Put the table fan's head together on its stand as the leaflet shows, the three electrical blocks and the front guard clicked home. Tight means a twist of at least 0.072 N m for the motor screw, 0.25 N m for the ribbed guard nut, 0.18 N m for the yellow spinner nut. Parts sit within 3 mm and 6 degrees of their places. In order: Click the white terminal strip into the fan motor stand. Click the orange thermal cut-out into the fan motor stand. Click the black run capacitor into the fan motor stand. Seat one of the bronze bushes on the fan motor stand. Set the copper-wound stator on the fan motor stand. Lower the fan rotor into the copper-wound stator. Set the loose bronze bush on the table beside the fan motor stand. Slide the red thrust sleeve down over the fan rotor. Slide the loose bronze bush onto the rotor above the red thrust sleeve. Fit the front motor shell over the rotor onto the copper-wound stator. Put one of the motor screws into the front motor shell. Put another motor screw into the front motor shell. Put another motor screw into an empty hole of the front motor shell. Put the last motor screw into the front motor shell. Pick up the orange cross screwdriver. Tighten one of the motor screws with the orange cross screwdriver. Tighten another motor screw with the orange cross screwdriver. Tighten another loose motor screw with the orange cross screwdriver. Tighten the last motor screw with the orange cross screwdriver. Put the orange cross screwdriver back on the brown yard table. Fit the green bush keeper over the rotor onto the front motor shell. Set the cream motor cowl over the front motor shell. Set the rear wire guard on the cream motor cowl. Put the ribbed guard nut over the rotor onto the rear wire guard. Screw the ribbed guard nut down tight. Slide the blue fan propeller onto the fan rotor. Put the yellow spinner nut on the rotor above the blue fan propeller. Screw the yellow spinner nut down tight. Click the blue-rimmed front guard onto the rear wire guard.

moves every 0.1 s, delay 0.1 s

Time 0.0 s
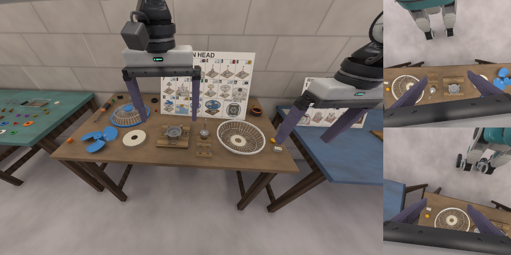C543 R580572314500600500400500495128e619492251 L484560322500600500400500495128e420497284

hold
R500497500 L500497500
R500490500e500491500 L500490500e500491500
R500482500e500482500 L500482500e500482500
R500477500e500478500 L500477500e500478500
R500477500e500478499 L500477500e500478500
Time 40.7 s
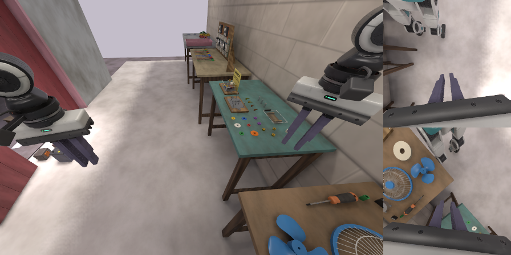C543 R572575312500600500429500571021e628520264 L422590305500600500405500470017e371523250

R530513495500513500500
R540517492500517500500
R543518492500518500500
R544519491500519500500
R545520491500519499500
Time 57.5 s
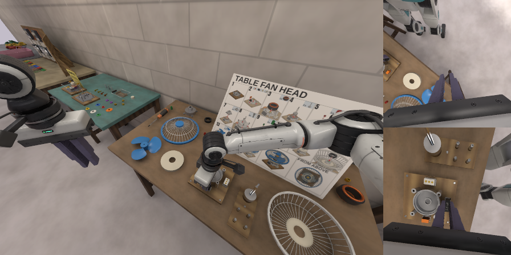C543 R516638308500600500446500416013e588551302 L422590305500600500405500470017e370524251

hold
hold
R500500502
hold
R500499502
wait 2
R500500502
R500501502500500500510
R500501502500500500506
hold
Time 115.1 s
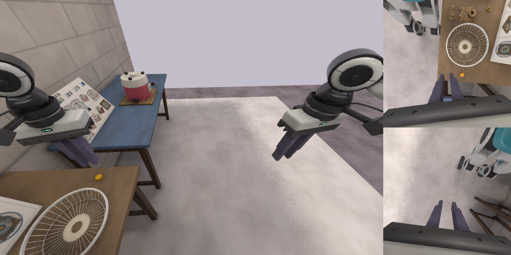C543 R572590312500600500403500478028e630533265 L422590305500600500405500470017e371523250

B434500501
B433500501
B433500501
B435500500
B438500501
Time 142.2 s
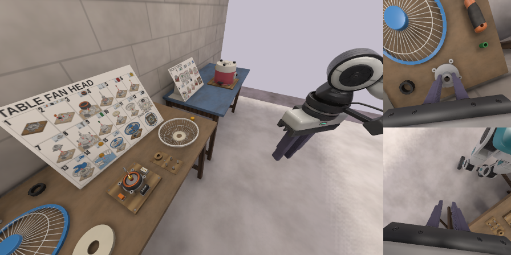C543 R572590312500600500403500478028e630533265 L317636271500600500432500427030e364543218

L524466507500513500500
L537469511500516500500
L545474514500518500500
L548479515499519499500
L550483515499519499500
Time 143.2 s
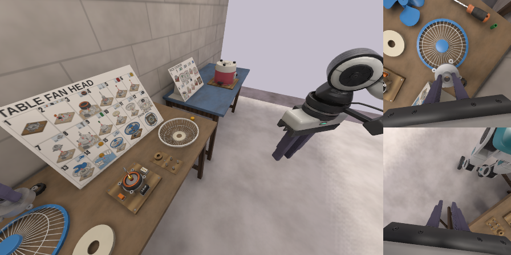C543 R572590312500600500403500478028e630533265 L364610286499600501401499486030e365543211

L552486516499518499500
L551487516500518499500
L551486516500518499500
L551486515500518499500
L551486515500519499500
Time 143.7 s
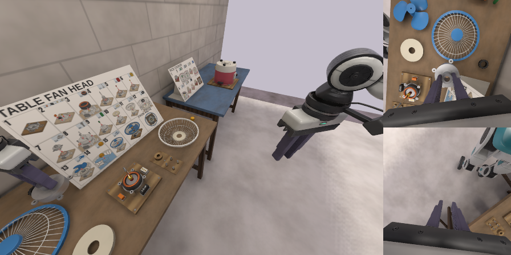C543 R572590312500600500403500478028e630533265 L392603295499600500402499520030e364539226

Re500500499 L550487515500519499500e505485538
L551486516500518499500
L550485516500518499500
L551486516500518499500
L550486516500518499500
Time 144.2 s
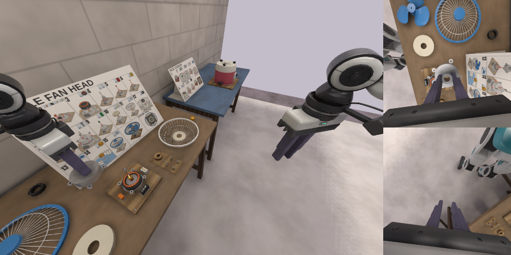C543 R572590312500600500403500478028e630533265 L417596303500600500413500550030e367532244

L548488515500518500500e521483541
L544493513501516500500e523486537
L531504510501512499500e516496525
L517514505500509499500e508502513
L506512502500505499500
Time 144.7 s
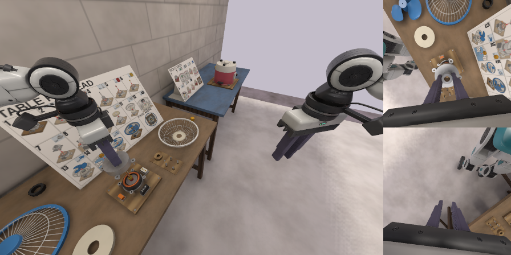C543 R572590312500600500403500478028e630533265 L438594310500600500431500572030e377525265

hold
L499500500
hold
hold
hold
hold
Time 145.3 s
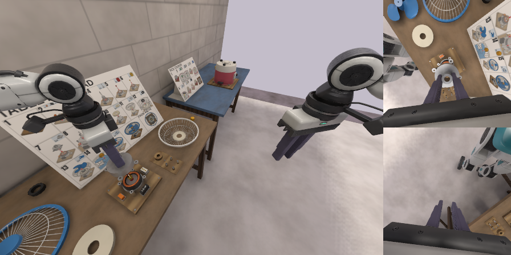C543 R572590312500600500403500478028e630533265 L439596310500600500433500574030e378526266

L500508500
L500518500
L500525500
L500529500
L500530500
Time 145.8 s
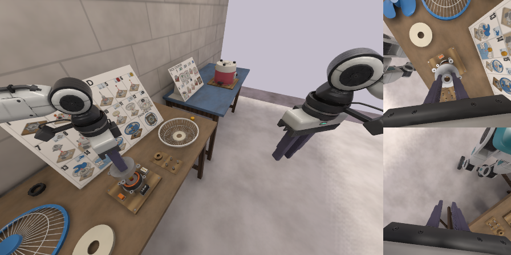C543 R572590312500600500403500478028e630533265 L439604310500600500433500574030e378529267

L500530500
L500528500
L500526500e503506504
L500520500e502504503
L500512500
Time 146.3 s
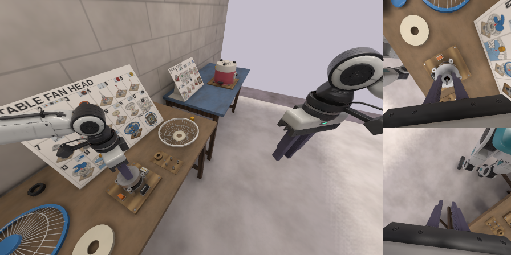C543 R572589312500600500403500478028e630533265 L439620310500600500433500574030e379534269

L500506500
hold
hold
hold
L500502500
L501504500
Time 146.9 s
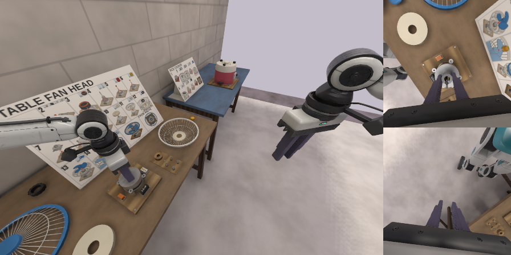C543 R572590312500600500403500478028e630533265 L439623310500600500433500574030e379536269

hold
L500501500
hold
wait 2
L499500500500499500510
hold
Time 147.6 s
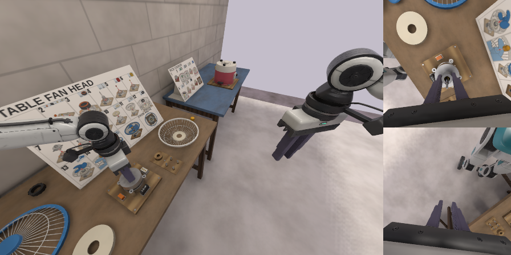C543 R572590312500600500403500478028e630533265 L439624310500600500432500574030e379536269

L500500500
hold
hold
hold
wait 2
L500485500
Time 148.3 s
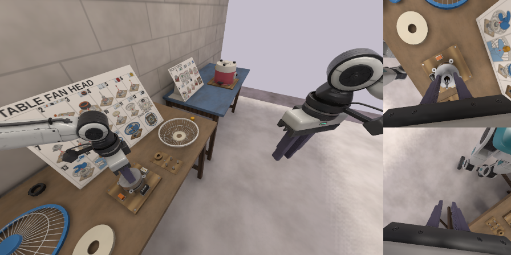C543 R572590312500600500403500478028e630533265 L439624310500600500432500574040e379536269

L500470500
L500460500
L501458500500501500500
L504466503500503500500
L508479507499504500482e508488508
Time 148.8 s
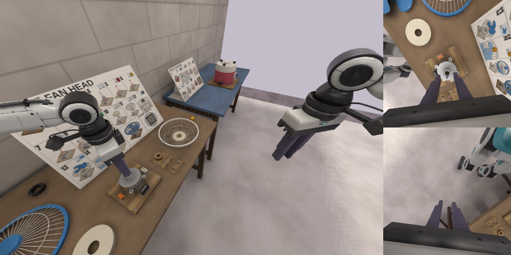C543 R572590312500600500403500478028e630533265 L440606311500600501433500574040e378530267

L517496514499506501500
L525511520500509501500
L531522523500511500500
L533527526501513499500
L533529526501513499500
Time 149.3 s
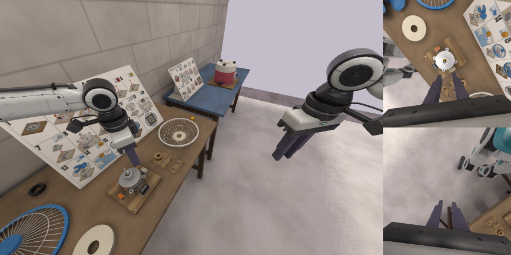C543 R572590312500600500403500478028e630533265 L450607319499600499444500583022e388530278

L532530526501513500500
L530532523501512500500e533513522
L525533520501511499500
L516529513501509499500
L507524506501506500500
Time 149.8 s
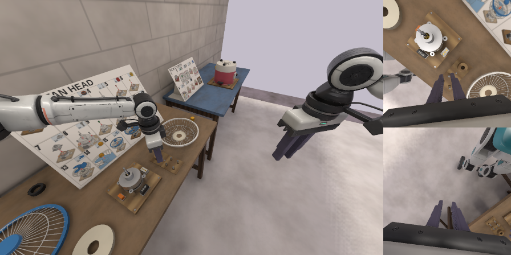C543 R572589312500600500403500478028e630533265 L466624332500600499464501593022e405537292

L502514502501503500500
hold
hold
hold
hold
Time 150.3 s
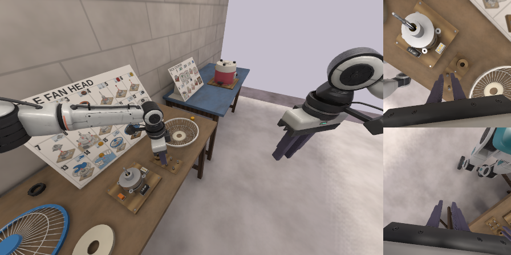C543 R572589312500600500403500478028e630533265 L468630333500600500470500595022e408541293

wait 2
L500510500
L500520500
L500521500
L500516501
L500508500
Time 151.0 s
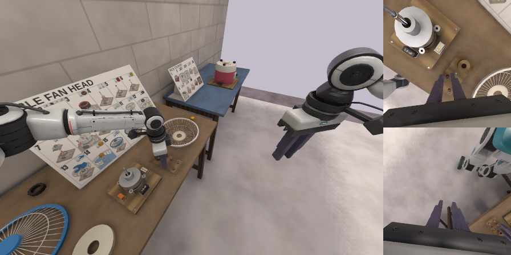C543 R572589312500600500403500478028e630533265 L468637333500600500470500595022e409546294

hold
L500500500
L500500500500500500478
hold
hold
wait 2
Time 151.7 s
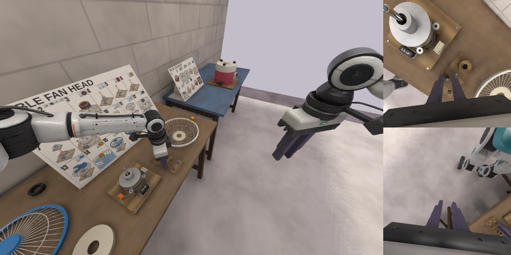C543 R572589312500600500403500478028e630533265 L468639333500600500470500595008e410546294

hold
hold
hold
L498484500
L495470498e491481497
L485468493
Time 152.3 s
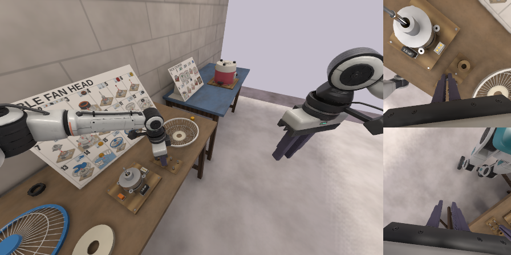C543 R572589312500600500403500478028e630533265 L467634333500600500470500595008e409545293

L473474488
L462477486
L456477484
L453479481
L453482479e463489465
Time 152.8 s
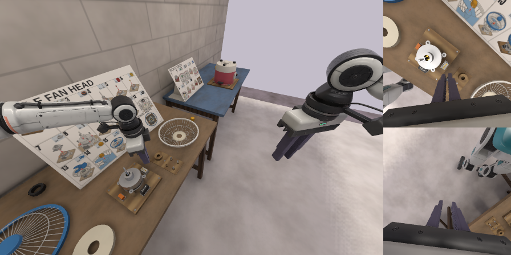C543 R572590312500600500403500478028e630533265 L449621326500600501470500595008e393537283

L455488473e465493462
L459493467e467499459
L468501467e473503462
L477508470e480504468
L487516481e490506483
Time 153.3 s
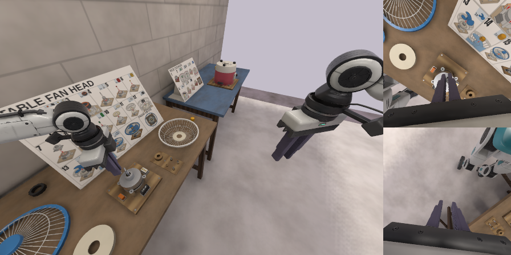C543 R572590312500600500403500478028e630533266 L429617310500600500470500595008e374535262

L494520491e497505495
L498515497e499504499
hold
hold
hold
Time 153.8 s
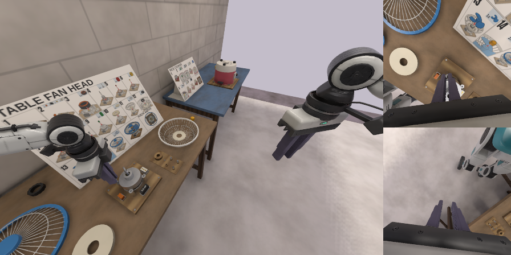C543 R572589312500600500403500478028e630533265 L426623306500600500470500595008e372536257

hold
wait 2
L500506500
L500511500
L500512501
L500509501
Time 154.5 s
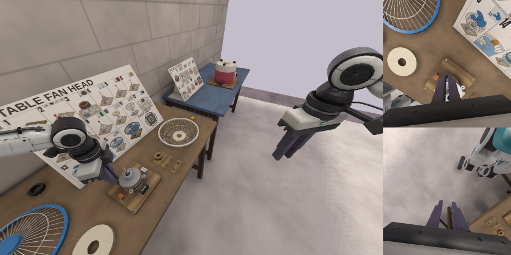C543 R572589312500600500403500478028e630533265 L426626306500600500470500595008e372537258

hold
hold
hold
L500505500
L500507500
L500508500
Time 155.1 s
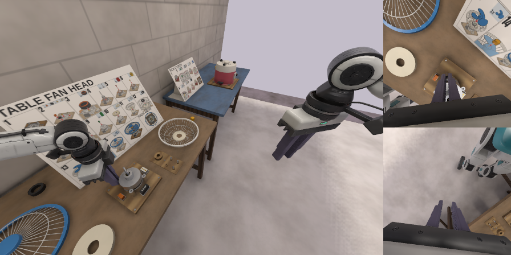C543 R572589312500600500403500478028e630533266 L426627306500600500470500595008e372538259

hold
hold
hold
L498505499
L498502498
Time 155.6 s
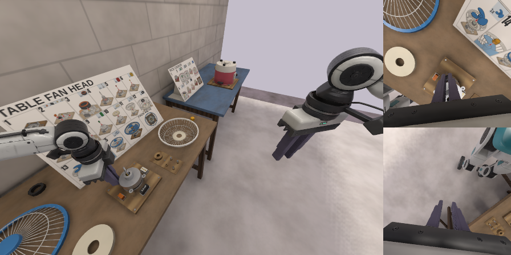C543 R572589312500600500403500478028e630533266 L426627307500600500470500595008e372538259

hold
hold
L500500500
hold
hold
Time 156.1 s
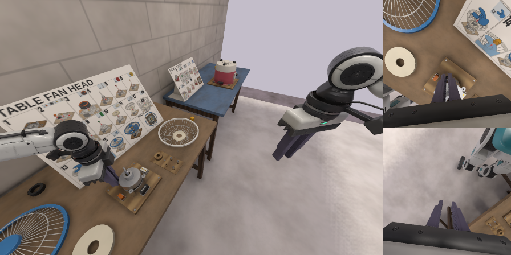C543 R572589312500600500403500478028e630533265 L426628306500600500470500595008e372538258

L499500501
hold
hold
hold
L499501500
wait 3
L499503500
L499505500
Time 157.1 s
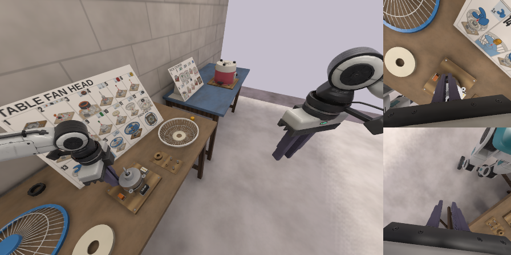C543 R572589312500600500403500478028e630533265 L426628306500600500470500595008e372538258

hold
L500501500
hold
hold
L500500500500500500510
L500500500500500500509
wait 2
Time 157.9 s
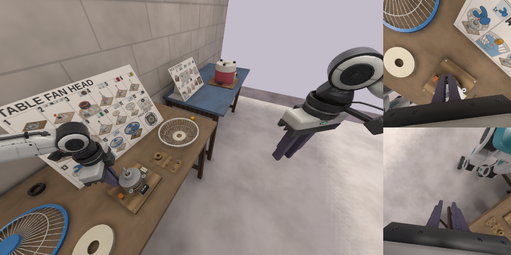C543 R572589312500600500403500478028e630533265 L426629306500600500470500595016e372539258

hold
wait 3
L500486501
L501472503
L505469511
L510475521500500500505e510489517
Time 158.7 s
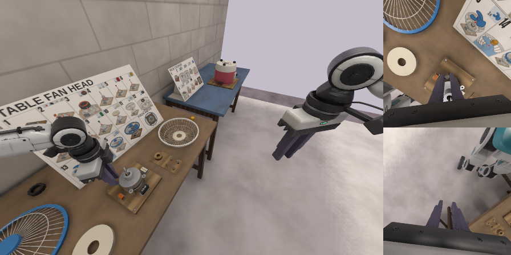C543 R572589312500600500403500478028e630533265 L426623306500600500470500595017e372537258

L519484531e518489529
L528492535e526491537
L537498531
L543501524
L547505518
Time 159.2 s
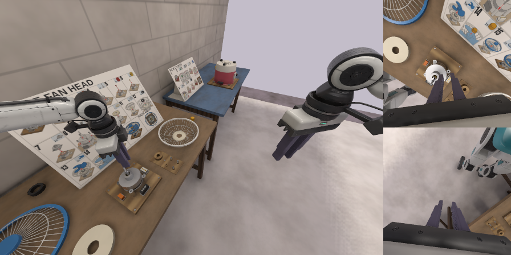C543 R572589312500600500403500478028e630533265 L438615322500600499470501595022e383532273

L549507514
L549509513
L549509513e539503525
L548509514
L547509516
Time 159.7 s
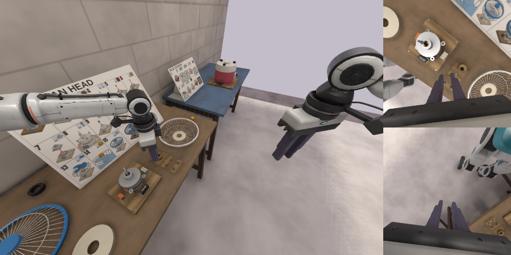C543 R572590312500600500403500478028e630533265 L467620331500600499470501595022e408536293

L542513516
L534516515
L521519510
L509520504
L501514501
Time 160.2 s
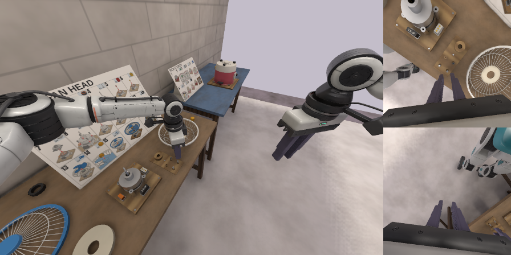C543 R572590312500600500403500478028e630533265 L484627338500600499470501595022e423542298

hold
hold
hold
hold
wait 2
L500510500e502502500
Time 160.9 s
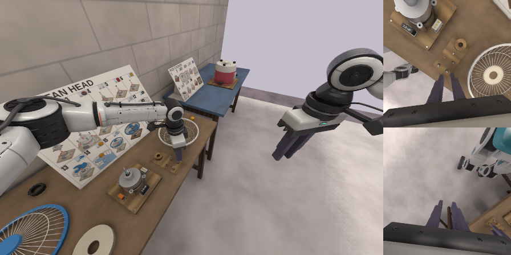C543 R572590312500600500403500478028e630533265 L485631338500600500470500595022e424544299

L500520500e504508500
L500521500e504510500
L500516500
L501508500
hold
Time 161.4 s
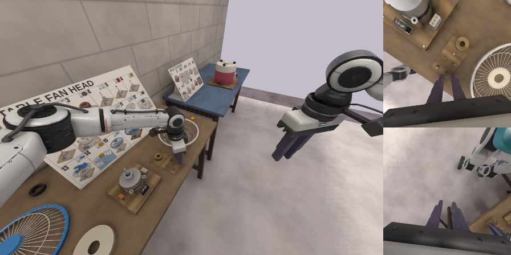C543 R572590312500600500403500478028e630533265 L484639338500600500470500595022e425548299

L500500500
L500500500500500500478
hold
hold
hold
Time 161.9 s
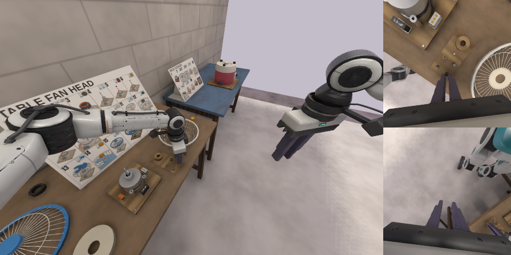C543 R572590312500600500403500478028e630533265 L485640338500600500470500595008e426548299

hold
hold
L497488498
L494477496
L486474490
L477476483
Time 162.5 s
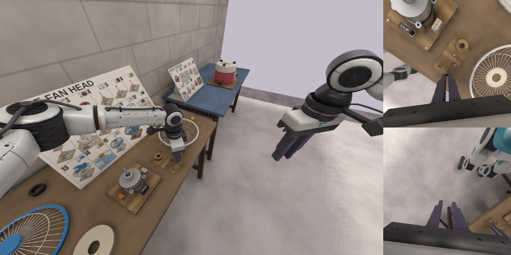C543 R572590312500600500403500478028e630533265 L483633337500600500470500595008e423545298

Re500501500 L468478477e462481487
L462481473
L460482471
L460484471
L464489474
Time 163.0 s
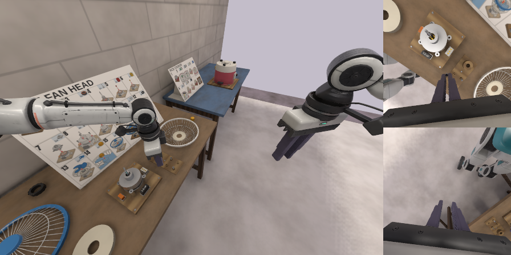C543 R572590312500600500403500478028e630533265 L462621322501600501470499595008e398535287

L469496478
L479506485
L488513492e493502494
L495510497
L498503499
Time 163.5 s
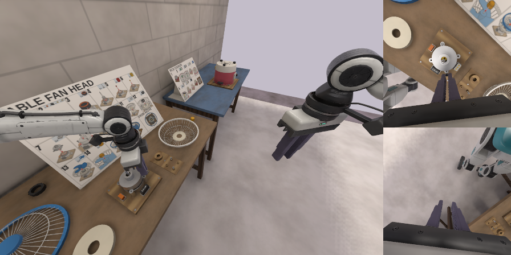C543 R572590312500600500403500478028e630533265 L452623314500600500470500595008e389536280

hold
hold
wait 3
L501506500
L501511500
L500511500
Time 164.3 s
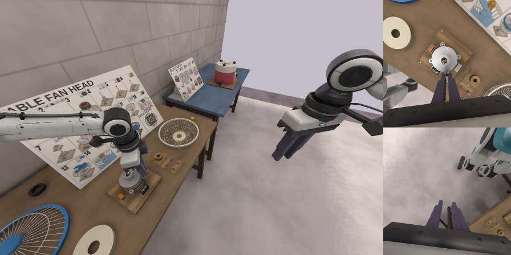C543 R572590312500600500403500478028e630533265 L452624314500600500470500595008e389536280

L500509500
hold
hold
hold
hold
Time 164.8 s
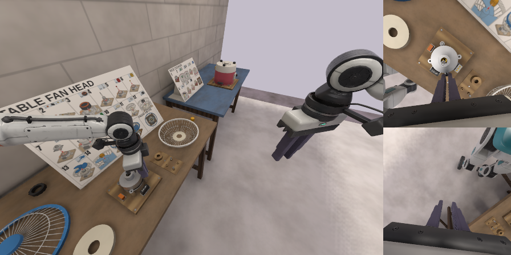C543 R572590312500600500403500478028e630533266 L452627315500600500470500595008e389537281

L499504500
L499502500
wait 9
L499503500
hold
hold
L499502500
L499502499
hold
